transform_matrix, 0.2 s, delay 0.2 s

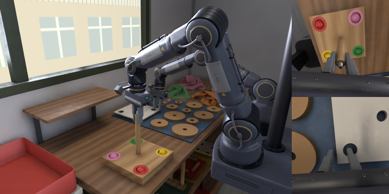R 654 -177 50, 0 17 -98, 100 0 0, 32. L 434 290 206, 0 0 -100, 96 -27 0, 21. Base. Camera -85 923 591, 57 -75 -34, -80 -60 0
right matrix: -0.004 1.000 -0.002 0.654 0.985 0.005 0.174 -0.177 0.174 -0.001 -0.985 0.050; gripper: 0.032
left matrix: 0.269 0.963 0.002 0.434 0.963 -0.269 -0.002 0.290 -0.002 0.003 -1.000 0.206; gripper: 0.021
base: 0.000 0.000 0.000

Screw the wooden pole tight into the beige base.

left matrix: 0.829 0.559 -0.001 0.434 0.559 -0.829 -0.003 0.291 -0.003 0.002 -1.000 0.206; gripper: 0.015
